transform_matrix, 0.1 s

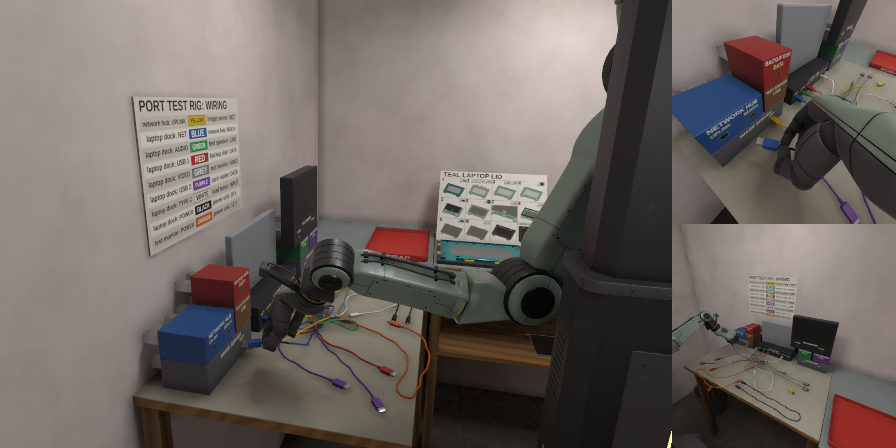R -22 629 75, -24 39 -89, 93 34 -10, 0, tips 22 45 129, 25 65 131, 8 53 82, -13 49 73. Base. Camera -743 310 545, 94 23 -27, 24 -97 1
matrix: -0.269 0.934 -0.237 -0.022 0.853 0.345 0.391 0.629 0.447 -0.097 -0.889 0.075; gripper: 0.000; thumb: 0.022 0.045 0.129; index: 0.025 0.065 0.131; middle: 0.008 0.053 0.082; ring: -0.013 0.049 0.073
base: 0.000 0.000 0.000

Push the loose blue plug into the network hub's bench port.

matrix: -0.052 0.990 -0.129 -0.016 0.897 0.103 0.430 0.636 0.439 -0.093 -0.894 0.079; thumb: 0.022 0.050 0.127; index: 0.026 0.060 0.129
